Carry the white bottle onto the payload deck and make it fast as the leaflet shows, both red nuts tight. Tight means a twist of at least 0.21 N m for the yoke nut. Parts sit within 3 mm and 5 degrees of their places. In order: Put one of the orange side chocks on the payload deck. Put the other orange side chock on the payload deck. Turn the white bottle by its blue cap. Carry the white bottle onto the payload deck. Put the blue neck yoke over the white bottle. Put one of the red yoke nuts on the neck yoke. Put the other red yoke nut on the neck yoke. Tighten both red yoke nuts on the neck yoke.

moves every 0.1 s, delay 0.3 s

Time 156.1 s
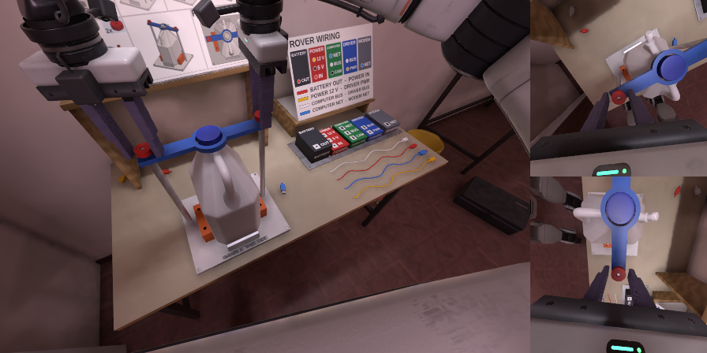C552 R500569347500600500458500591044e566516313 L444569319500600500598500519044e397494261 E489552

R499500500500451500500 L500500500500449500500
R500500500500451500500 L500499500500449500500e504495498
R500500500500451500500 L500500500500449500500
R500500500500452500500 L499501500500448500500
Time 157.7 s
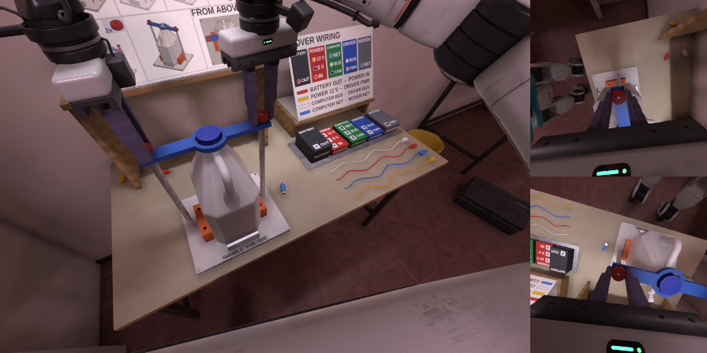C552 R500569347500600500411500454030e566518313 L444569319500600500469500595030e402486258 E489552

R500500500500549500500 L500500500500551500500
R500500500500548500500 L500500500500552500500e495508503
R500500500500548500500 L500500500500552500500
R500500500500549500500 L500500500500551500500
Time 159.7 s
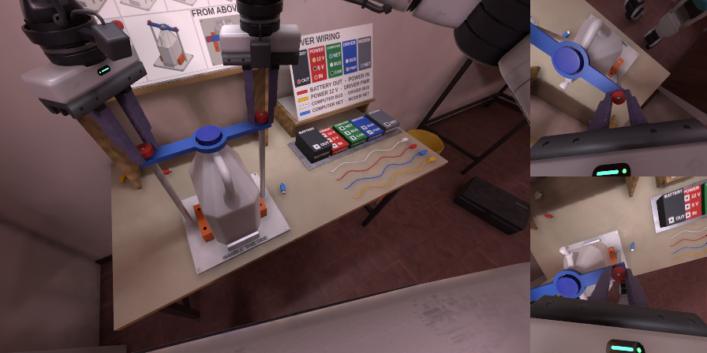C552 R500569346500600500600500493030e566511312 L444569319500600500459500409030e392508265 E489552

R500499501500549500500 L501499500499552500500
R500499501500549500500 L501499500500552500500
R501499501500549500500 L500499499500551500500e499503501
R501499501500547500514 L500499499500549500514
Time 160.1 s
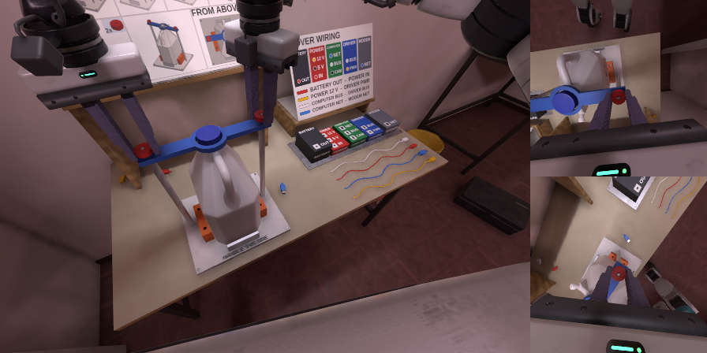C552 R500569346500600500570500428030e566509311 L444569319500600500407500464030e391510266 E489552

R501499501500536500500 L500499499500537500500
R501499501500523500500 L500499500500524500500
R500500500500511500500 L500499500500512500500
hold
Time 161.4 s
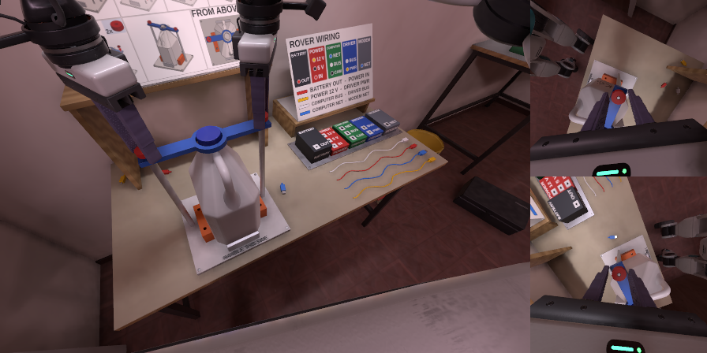C552 R500570347500600500490500400044e566506310 L444569319500600500414500551044e391514267 E489552

R500500500500448500500 L500499499500446500500
R500499500500448500500 L500500500500445500500
R500500500500448500500 L500500500500446500500
R500500500500448500500 L500500500500446500500e501492497
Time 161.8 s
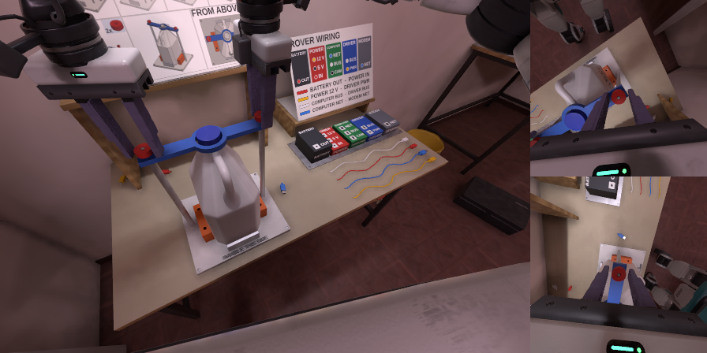C552 R500569347500600500554500416044e566508311 L444569319500600500401500485044e391511266 E489552

R500500500500448500500 L500500500500446500500
R500500500501447500500 L500500500500446500500
R500500500501447500500 L500500500500446500500e501492497
R500500500500448500500 L500500500500446500500
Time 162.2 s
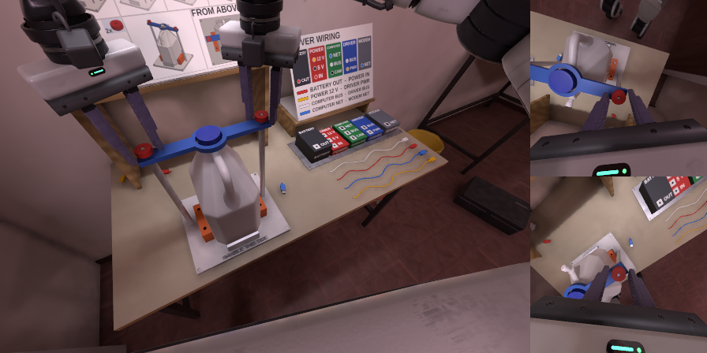C552 R500569347500600500598500479044e566510312 L444569319500600500444500417044e392508265 E489552

R500500500499448500500 L500500500501446500500
R500501500500448500500 L500500500501446500500e502491496
R500500500500448500500 L500500500500446499500
R500500500500448500500 L500499500500446500500
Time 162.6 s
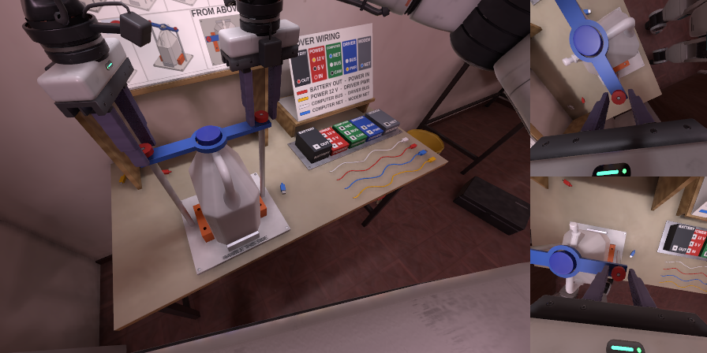C552 R500569347500600500583500555044e566513312 L444569319499600500522500402044e393505265 E489552

R500500500500448500500 L500500500500446500500e504489497
R500500500500448500500 L500500500500446500500
R500500500500448500500 L500500500500446500500
R500500500500448500500e500500500 L500500500500446500500
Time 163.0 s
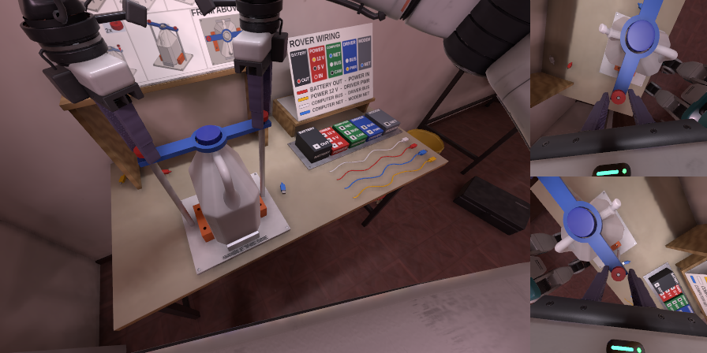C552 R500569347500600500519500598044e566515313 L444569319500600500586500450044e394501263 E489552

R500500500500448500500 L500500500500446500500
R500500500500448500500 L500499500500446500500e506487496
R500500500500448500500 L500500500500446500500
R500500500500448500500 L500500500500446501500
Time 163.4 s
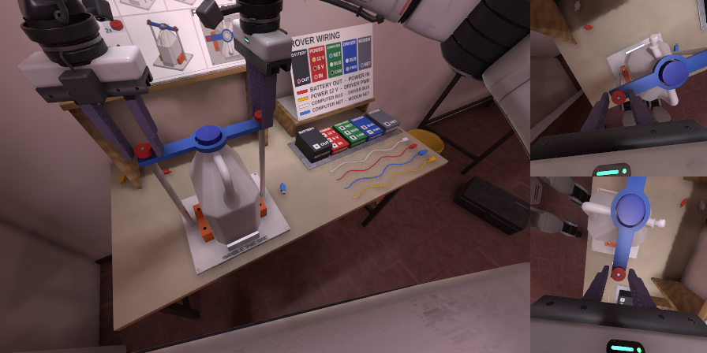C552 R500569347500600500444500583044e566516313 L444569319500600500596500529044e395497262 E489552

R500500500500448500500 L500500500500446501500
R500500500500448500500 L500500500500446500500
R500500500500447500500 L500500500500446500500e509486495
R500500500500447499500 L500500500500446500500
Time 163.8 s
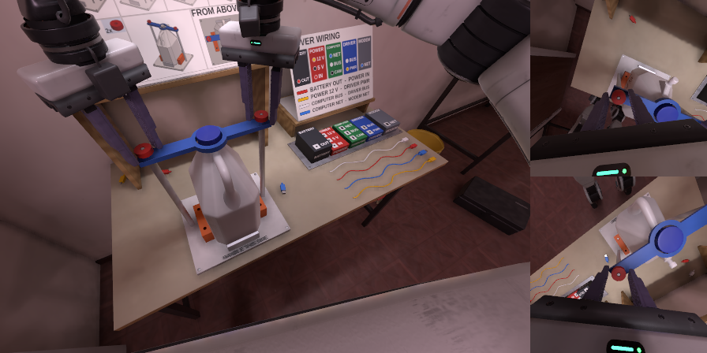C552 R500569347500600500402500519044e566517313 L444569319500600500545500590044e398492260 E489552

R500500500500450500460 L501499500500449500460
R500500500500463500460 L500500500500461500460
R500500500500478500460 L500500500500477500460
R500500500500496500500 L500500500500496500464
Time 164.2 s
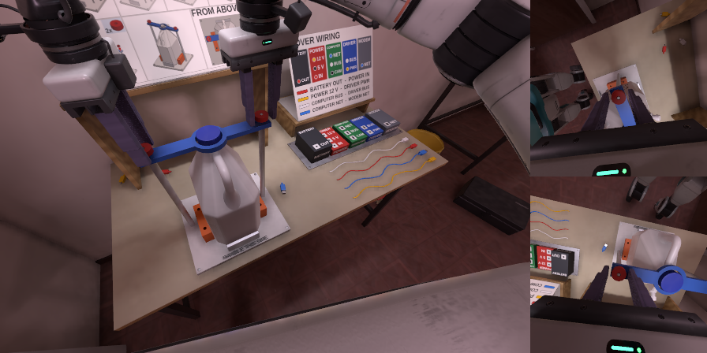C552 R500569347500600500418500443044e565518314 L444569319500600500465500594044e402486259 E489552

R500500500500513500468 L500500500500514500500
R500500500500532500500 L500500500500533500500
R500500500500546500500 L500500500500547500500
R500500500500551500500 L500500500500553500500
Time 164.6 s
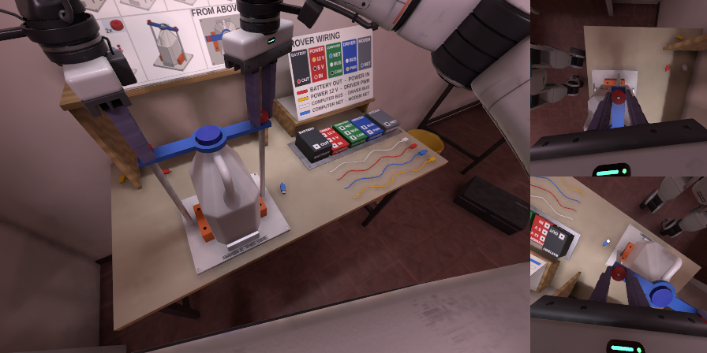C552 R500569346500600500433500426030e565519314 L444569319500600500444500583030e404484258 E489552

R500500500500552500500 L500500500500554500500
R500500500500552499500 L500500500500554500500e493510503
R500500500500552499500 L500500500500554500500
R500500500500552500500e500493499 L500499500500554500500
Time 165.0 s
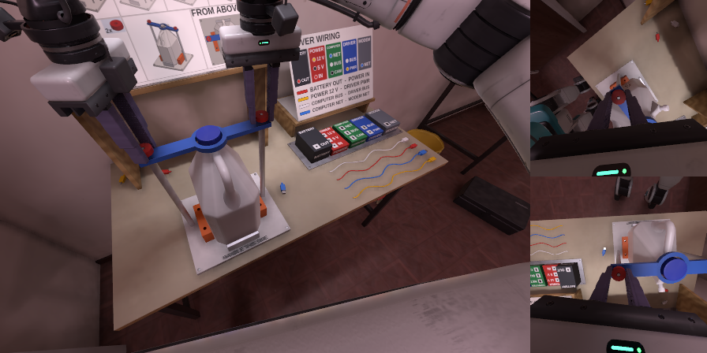C552 R500569346500600500401500484030e566519314 L444569319500600500511500599030e400489259 E489552

R500500500500553500500 L500499500500554500500
R500500500500553500500 L500499500500554500500
R500500500500552500500 L500499500500554500500
R500500500500552500500 L500499500500554500500e497508503
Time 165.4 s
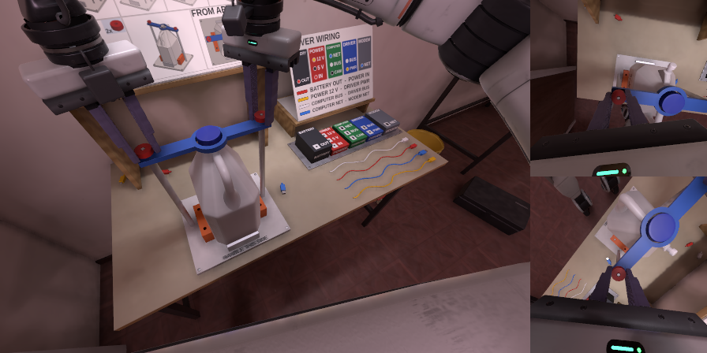C552 R500569346500600500419500559030e566517313 L444569319500600500580500560030e397494261 E489552

R500500500500552500500 L500499500499554500500
R500500500500552500500 L500499500499554500500
R500500500500552500500 L500499500500554500500
R500500500500552500500 L500499500500554500500e498507502
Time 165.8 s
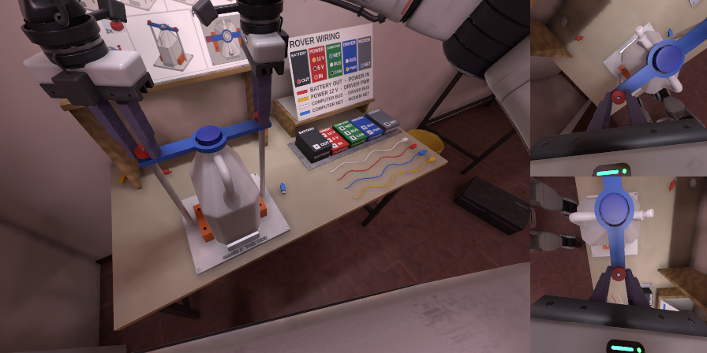C552 R500569346500600500485500599030e566515313 L444569319500600500599500483030e394499262 E489552

R500500500500552500500 L500499500500554500500
R500500501500553500500 L500499500500555500500
R500500501500553500500 L500499500500555500500e498507502
R500500501500552500500 L501499500500554500500
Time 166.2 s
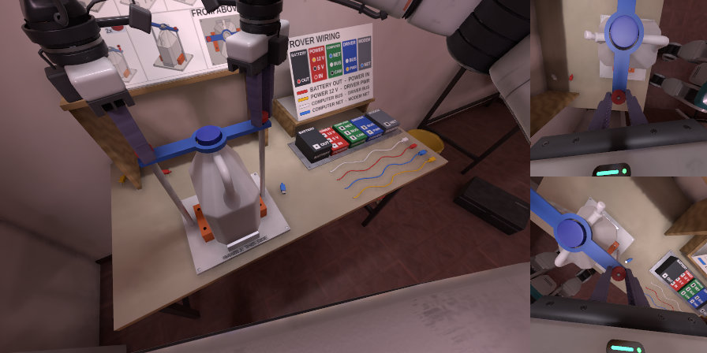C552 R500569346500600500559500580030e566514313 L444569319500600500555500417030e393503264 E489552

R500500501500552500500e501492497 L501499500500554500500
R500499501500552500500 L501499500500554500500
R500499501500552500500 L500499500500554500500
R500499501500553500500 L500499500500554500500e499506502
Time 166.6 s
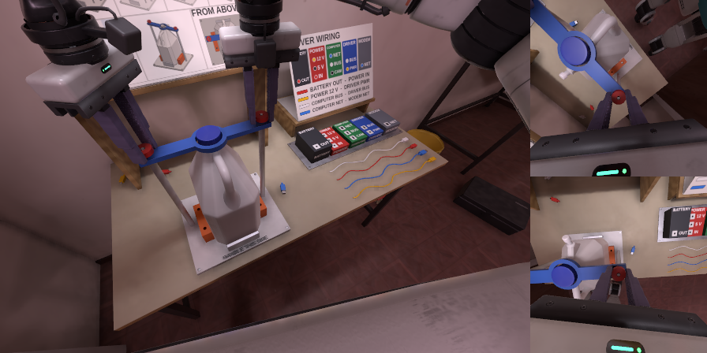C552 R500569346500600500599500514030e566512312 L444569319500600500476500403030e392506265 E489552

R500499501500553500500 L500499500500554500500
R500499501500552500500 L500499500499554500500
R500499501500552500500 L500499500500554500500e500504502
R500499501500553500500 L500499500500554500500
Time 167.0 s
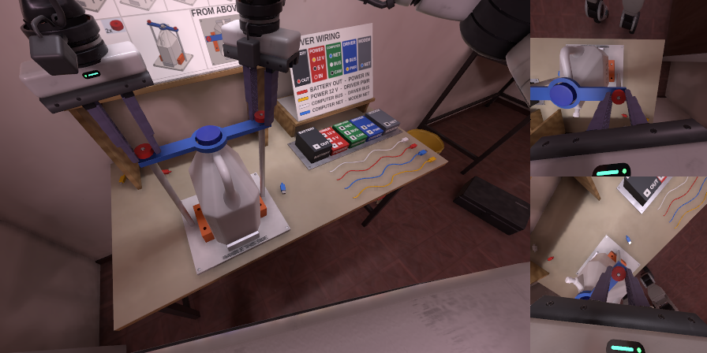C552 R500569346500600500580500440030e566510311 L444569319500600501413500451030e391510266 E489552

R500499501500550500514 L500499500500552500514
R500499501500538500500 L500499500500539500500
R500499501500524500500 L500499500500524500500
R500499501500511500500 L500499500500512500500
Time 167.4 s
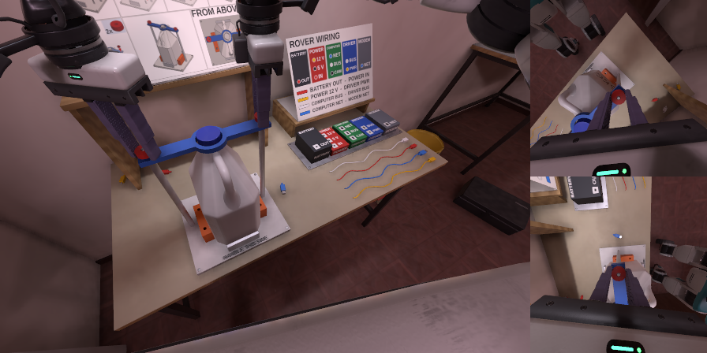C552 R500570346500600500513500401030e566507310 L444569319500600500404500529030e391513266 E489552

R500499500500503500500
hold
hold
hold
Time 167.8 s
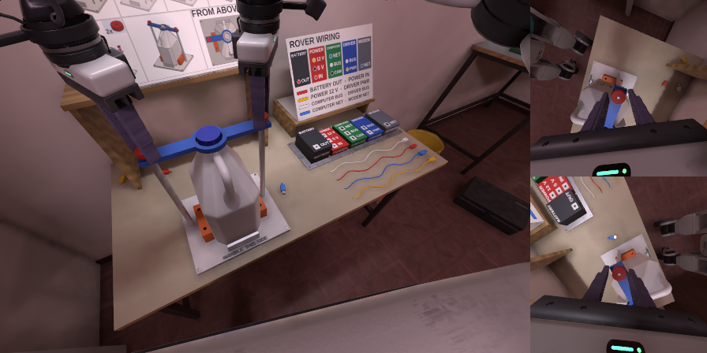C552 R500569347500600500483500402044e565506310 L444569319500600500419500558044e391514267 E489552

hold
R500500500500493500500 L500500500500492500500
R500500500500483500500 L500500500500482500500e501495499
R500500500500468500500 L500499500500467500500
R500500500500455500500 L500499500500454500500
R500501500500449500500 L500500500500448500500
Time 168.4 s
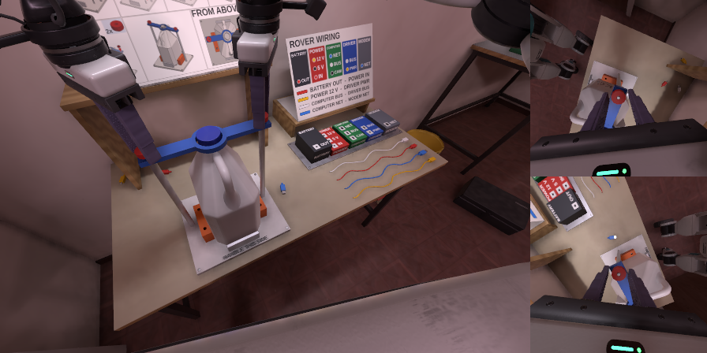C552 R500569347500600500487500401044e566506310 L444569319500600500416500554044e391514267 E489552

R500500500500448500500 L500500500500446500500e501493498
R501500500500448500500 L500500500500446500500
R501500501500448500500 L500500500500446500500e501491497
R500500500500447500500 L500500500500446500500
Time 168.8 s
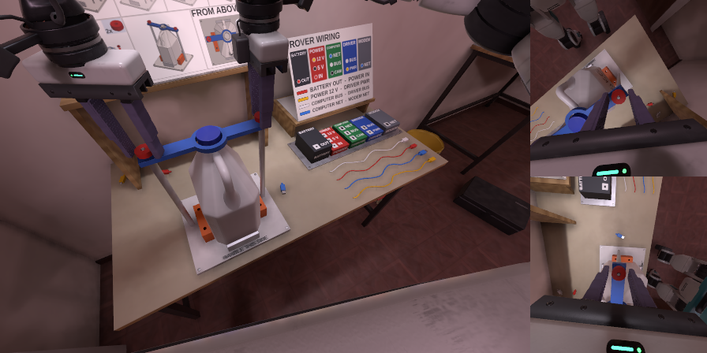C552 R500569346500600500546500411044e566508311 L444569319500600500400500495044e391512266 E489552

R499500500500448500500 L500500500500446500500
R499500500500448500500 L500500500500446500500
R500500500500448500500 L500499500500446500500e502491497
R500500500500448501500 L500500500500446500500
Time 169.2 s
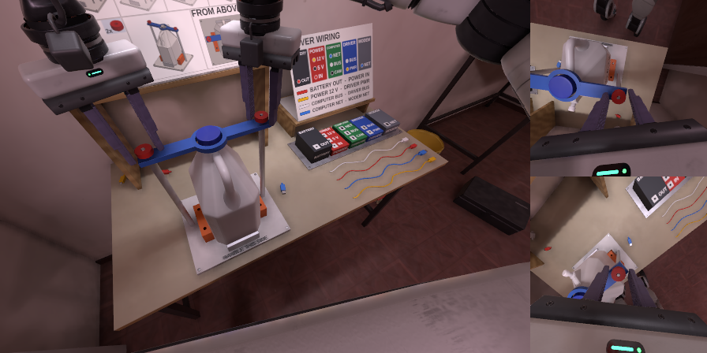C552 R500569347500600500596500470044e566511312 L444569319500600500435500424044e392508265 E489552

R500500500500448501500 L500500500501446500500
R500500500500448500500e501501500 L500500500500446500500e502491496
R500500500500448500500 L500500500500445500500
R500500500500448500500 L500500500500446500500
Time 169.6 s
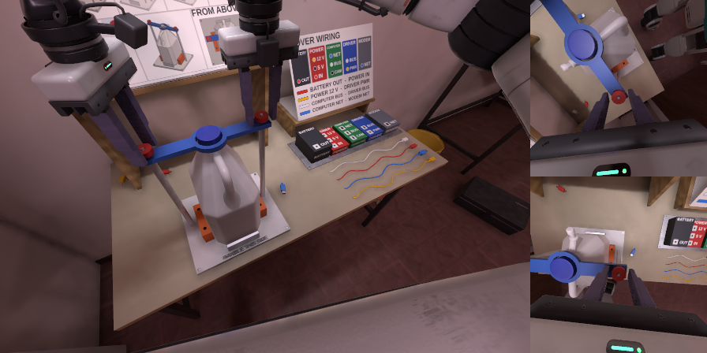C552 R500569347500600500588500547044e566513312 L444569319500600500512500401044e393505265 E489552

R500500500500448500500 L500500500500446500500
R500500500500447500500 L500500500501446500500e503489496
R500500500500447500500 L500499500501446500500
R500500500500448500500 L500499500500446500500
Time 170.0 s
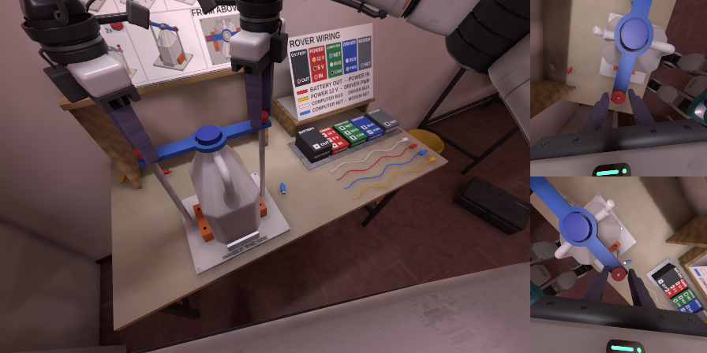C552 R500569347500600500529500596044e566514313 L444569319500600499581500441044e394502263 E489552

R500500500500448500500 L500500500500446500500
R500500500500448500500 L500500500500446500500e506488497
R501500500500448500500 L500500500500446500500
R500500500500448500500 L501500500500446500500
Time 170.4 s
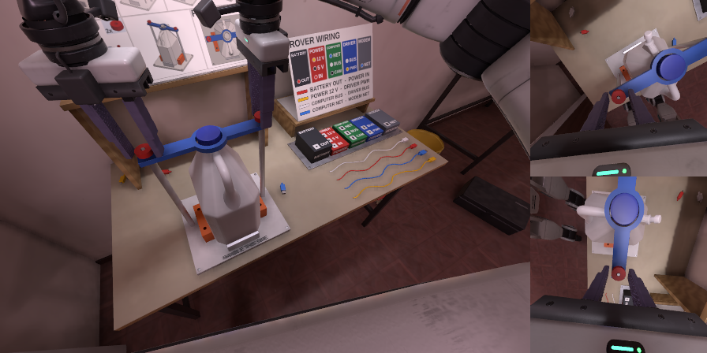C552 R500569347500600500452500588044e566516313 L444569319500600500598500519044e395497262 E489552

R500500500500448500500 L500500500500446500500
R500500500500448500500 L500500500500446500500e509486496
R500500500500448500500 L500500500500446500500
R500500500500448500500 L500500500500446500500
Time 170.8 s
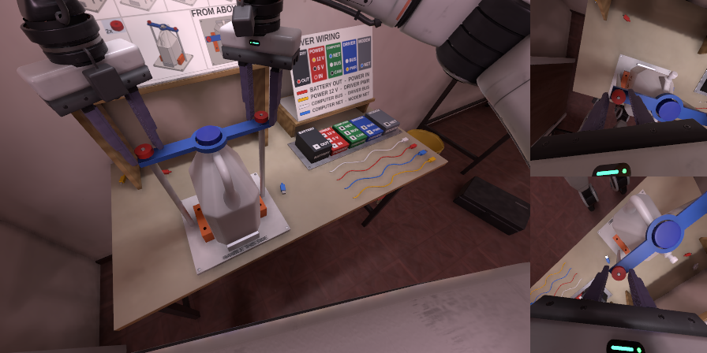C552 R500569347500600500404500528044e566518313 L444569319500600500553500585044e397493261 E489552

R500501500500450500460 L500500500500449500460
R500501500500462500460 L500500500500462500460
R500500500500478500460 L500500500499477500460
R500499500501496500500 L500500500499496500464
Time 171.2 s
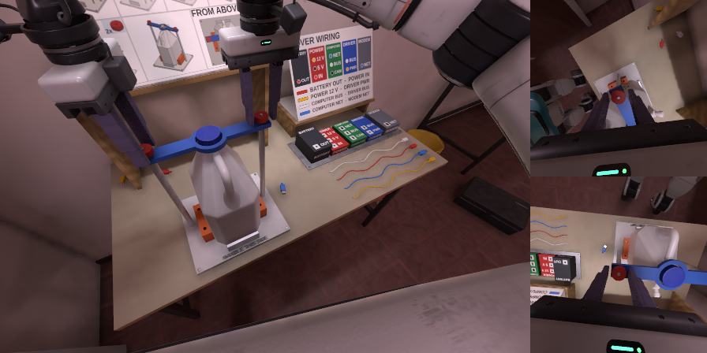C552 R500569347500600500412500452044e565519314 L444569319500600500475500597044e401487259 E489552

R500500500501513500466 L500500500500513500500
R500500501500532499500 L500500500500532500500
R500500501500546499500 L500500500500547500500
R500500501500551500500e501494499 L500500500500554500500e492511503
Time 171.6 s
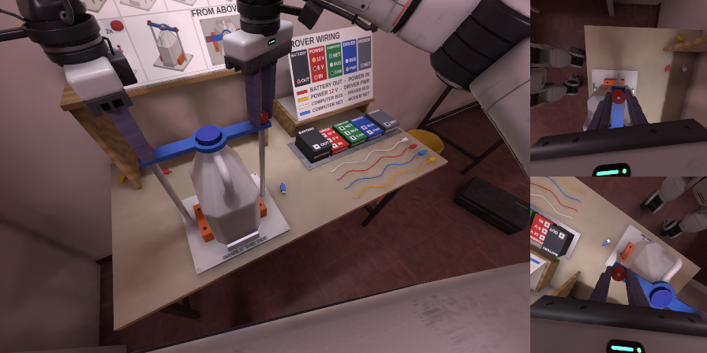C552 R500569346500600500435500424030e566520314 L444569319500600500442500581031e403485258 E489552

R500500501501552500500 L500500500500554500500
R500500501500553500500 L500500500500554500500
R500499501500552500500 L500500500500554500500
R500499501500552500500 L500500500499554500500
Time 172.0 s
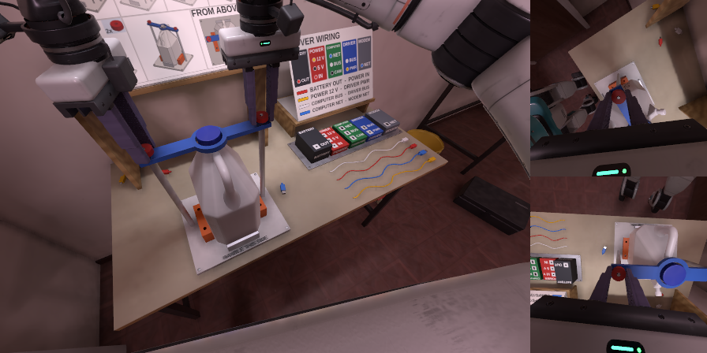C552 R500569346500600500403500474030e566518314 L444569319500600500501500600030e400489260 E489552

R500499501500552499500 L500500500499554500500e496509503
R500499501500552500500 L500500500500555500500
R500499501500553500500 L500500500500555500500
R500499501500553500500 L500500500500554500500
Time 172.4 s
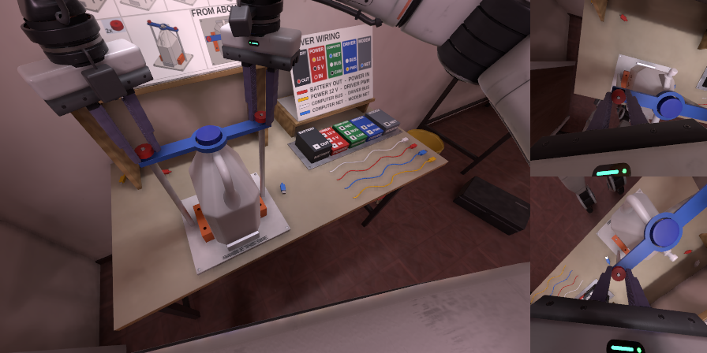C552 R500569346500600500414500550030e566517313 L444569319500600500573500568030e396495261 E489552

R500499501500552500500 L500500500500554500500e497508503
R500499501500552500500 L500500500500554500500
R500499500500552500500 L500499500500554500500
R500499500500552500500 L500499500500554500500
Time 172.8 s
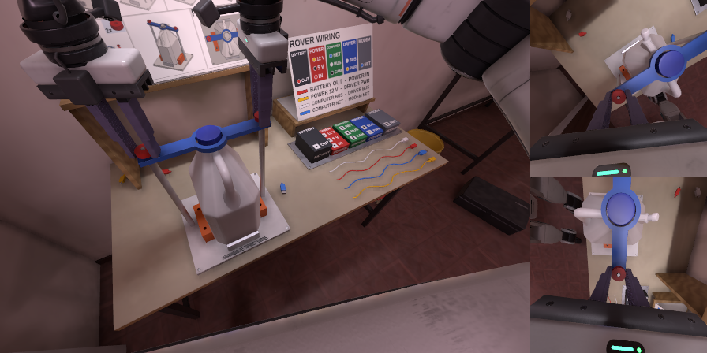C552 R500569346500600500475500597030e566516313 L444569319500600500600500493030e394499262 E489552

R500499500500552500500e500493498 L501499500500554500500e499507503
R500499500500553500500 L501499500500554500500
R500499500500553500500 L501499500500555500500
R500499500500552500500 L501499500500555500500e499506503
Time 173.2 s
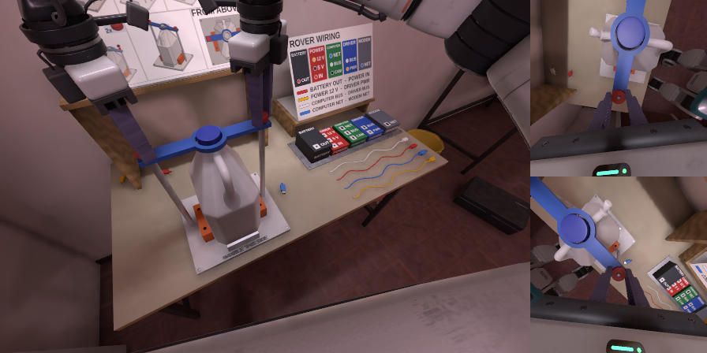C552 R500569346500600500551500586030e566515313 L444569319500600500563500422030e393503264 E489552

R500499500500552500500 L501499500500554500500
R500499500500552500500 L501499500500554500500
R500499500500552500500 L501499500500554500500
R500499500500552500500 L501499500500554500500e500505502
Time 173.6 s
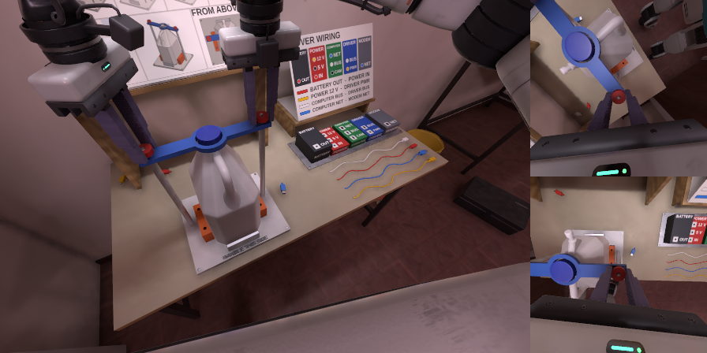C552 R500570346500600500597500524030e566512312 L444569319500600500486500401030e392507265 E489552

R500499500500552500500 L501499500500554500500
R500499500500552500500 L501499500500555500500
R500499500500550500500 L501499500500552500500
R500499500500539500500 L500499500500539500500e500502501
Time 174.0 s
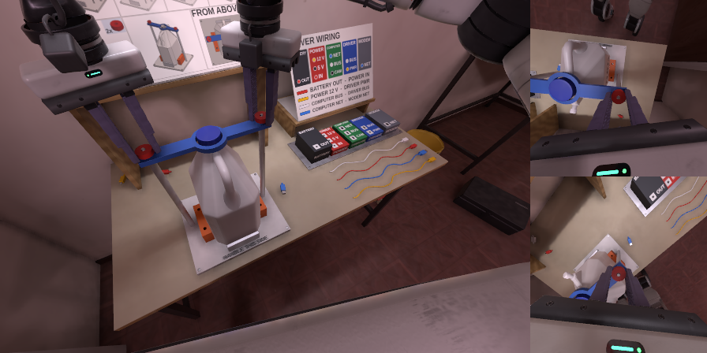C552 R500570346500600500586500448030e566510311 L444569319500600500418500443030e391510266 E489552

R500499500500526500500 L500499500500525500500
R500499500500514500500 L500499499500513500500
hold
hold
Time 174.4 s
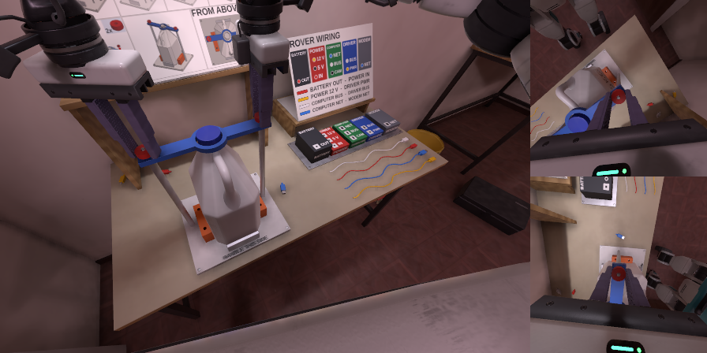C552 R500570346500600500534500406030e566508311 L444569319500600500401500510030e391512267 E489552

hold
hold
R501498501
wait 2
L500499499500507500500
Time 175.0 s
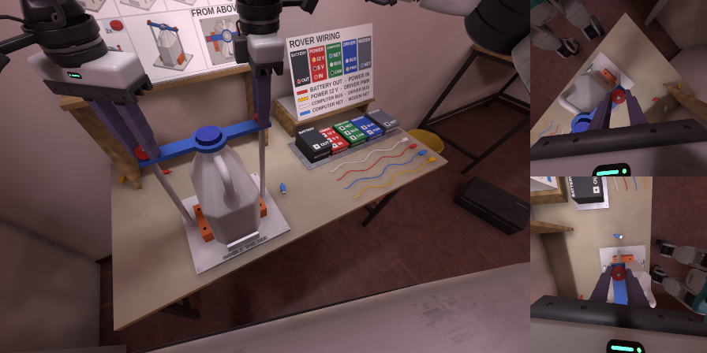C552 R500570346500600500524500403030e566508311 L444569319500600500402500521030e391513266 E489552

L500499499500513500500
L500499499500516500500
L500499499500515500500
L500499500500510500500
hold
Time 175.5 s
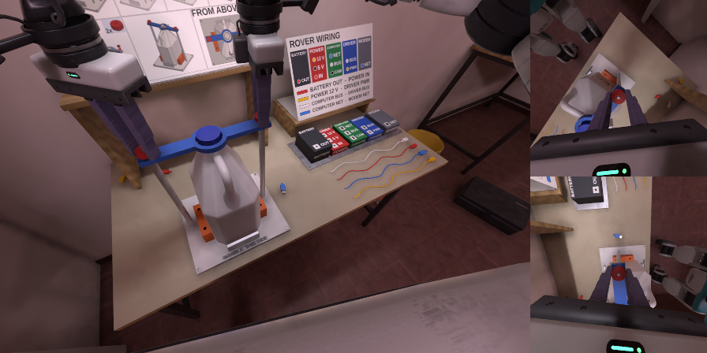C552 R500570346500600500524500403030e566508311 L444569319500600500405500532030e391513267 E489552

hold
R501497501500501500525 L500499500500502500525
hold
hold
R501498500
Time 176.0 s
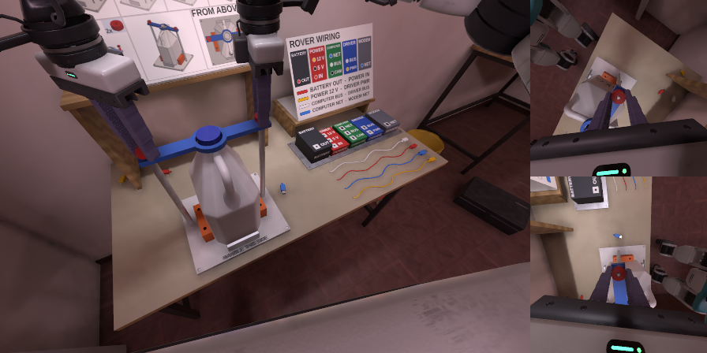C552 R500570346500600500523500403030e566508311 L444569319500600500409500541030e391514267 E489552

hold
hold
R500500500
R500497500 L500497500
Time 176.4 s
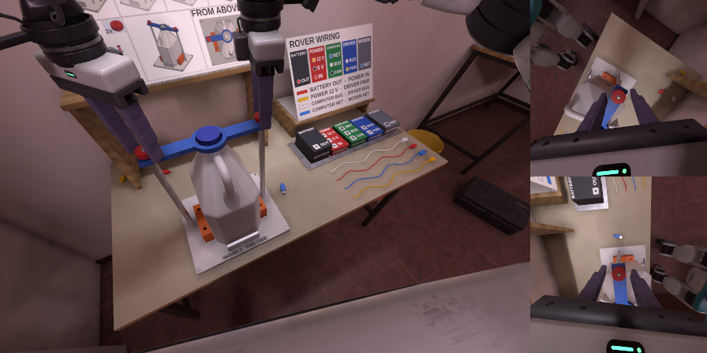C552 R500569347500600500523500403055e566508311 L444569319500600500409500542055e391514267 E489552

R500492499 L500492500
R500485499 L500485499
R502480500 L499481497
R509480499 L495480491
R518483498e515489494 L490482485
